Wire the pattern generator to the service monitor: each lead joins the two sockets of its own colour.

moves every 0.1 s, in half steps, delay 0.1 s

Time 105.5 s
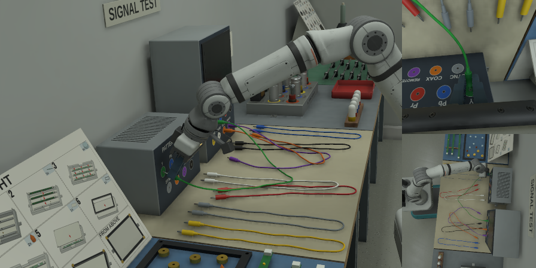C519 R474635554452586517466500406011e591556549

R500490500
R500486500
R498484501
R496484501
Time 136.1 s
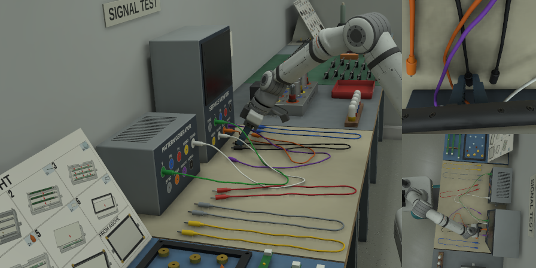C519 R521657664451587509481500402013e604561598

R502474477500502500500
R503474464500504500500
R510462460500506500500
R518452468500508500500
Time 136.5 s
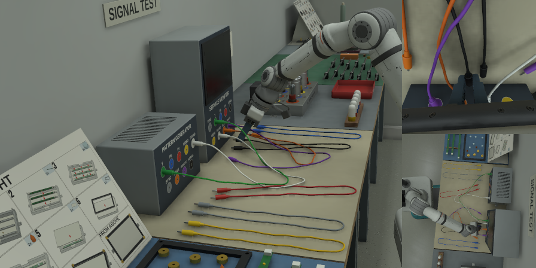C519 R522652659451586511479500402013e607557594

R522446483500510500500
R521448502500510500500
R517454531500508500500
R510460558501508502500
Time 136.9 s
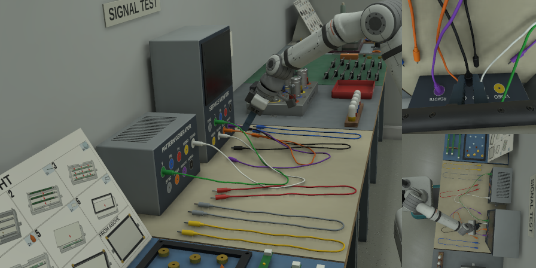C519 R526641657451586514472500404013e612552587

R502470582501508502500
R495474595500508500500
R492480591500506500500
R490484575
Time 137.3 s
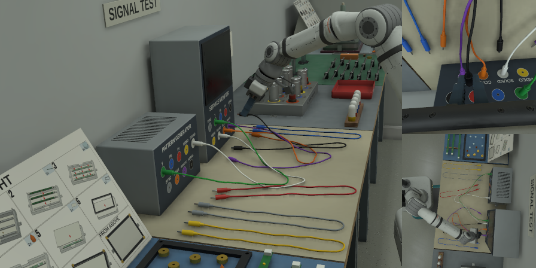C519 R526634675452586517467500406013e611555594

R489490549
R487496528
R491500511
hold
